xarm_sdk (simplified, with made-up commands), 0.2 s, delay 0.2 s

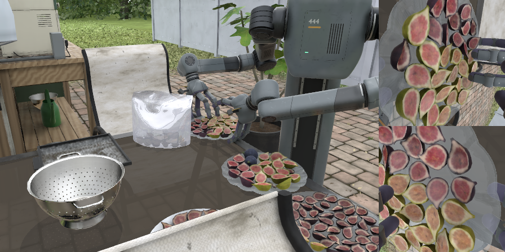R 132 -458 51, 33 39 -86, -55 -66 -52, 114, tips 22 -68 176, 22 65 176, -22 63 177, -22 -68 176. L 233 -340 80, -50 -58 -64, -41 -49 77, 143, tips 22 82 176, 22 -80 177, -22 -77 177, -22 82 176. Camera 1460 -146 547, -89 -26 -37, -28 96 0
right.set_servo_cartesian([132.4, -458.0, 51.1, -148.9, -0.2, -39.8])
right.set_gripper_position(643)
right.move_thumb(22.1, -68.2, 176.1)
right.move_index(22.1, 65.4, 176.5)
right.move_middle(-22.1, 63.2, 177.3)
right.move_ring(-22.1, -67.9, 175.9)
left.set_servo_cartesian([232.6, -340.5, 79.6, 130.0, 0.1, -40.2])
left.set_gripper_position(802)
left.move_thumb(22.1, 81.8, 175.9)
left.move_index(22.1, -80.1, 176.6)
left.move_middle(-22.1, -76.9, 177.2)
left.move_ring(-22.1, 81.6, 175.9)

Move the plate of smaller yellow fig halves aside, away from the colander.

right.set_servo_cartesian([127.5, -463.0, 50.1, -151.7, 0.0, -40.1])
right.set_gripper_position(645)
right.move_thumb(22.1, -67.8, 176.2)
right.move_index(22.1, 66.4, 176.5)
right.move_middle(-22.1, 61.5, 177.4)
right.move_ring(-22.1, -67.8, 175.8)
left.set_servo_cartesian([235.1, -334.9, 79.7, 132.5, 0.2, -39.9])
left.set_gripper_position(801)
left.move_thumb(22.1, 82.3, 176.0)
left.move_index(22.1, -80.3, 177.5)
left.move_middle(-22.1, -73.2, 178.4)
left.move_ring(-22.1, 81.9, 176.5)
